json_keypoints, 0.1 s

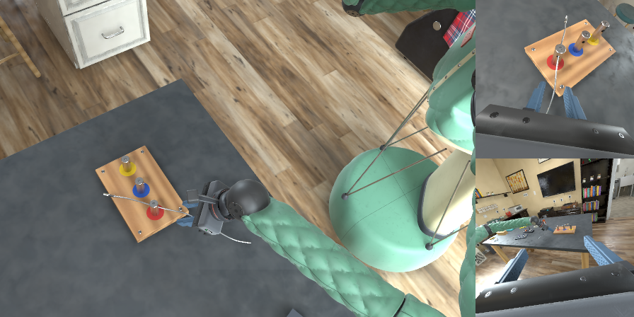R 603 8 322, 23 96 -17, 97 -23 0, 110. L 685 656 45, 65 5 -76, 11 -99 3, 36. Camera 504 1042 1032, 10 -50 -86, -94 -34 8
{"right": {"points": [575.6, -107.0, 342.6, 539.6, 23.1, 322.3, 666.1, -6.9, 322.0]}, "left": {"points": [607.0, 650.2, 135.7, 688.2, 628.1, 45.5, 681.8, 684.0, 43.7]}}

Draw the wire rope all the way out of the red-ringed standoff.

{"right": {"points": [575.7, -106.8, 342.4, 539.6, 23.2, 322.1, 666.1, -6.7, 321.9]}, "left": {"points": [607.0, 650.2, 135.5, 686.2, 645.1, 44.9, 683.7, 667.3, 44.2]}}
